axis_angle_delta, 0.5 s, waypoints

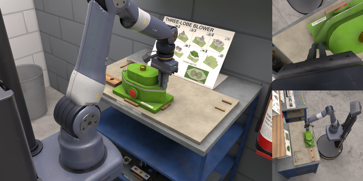R 489 19 127, 0 0 -100, 6 100 0, 12. Base. Camera -256 -579 685, 59 61 -53, 72 -70 0

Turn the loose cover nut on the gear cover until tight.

position: 0.0 0.0 -0.1; rotation: -0.01 0.00 -1.00 68.1; gripper: 0.0
base: 0.0 0.0 0.0
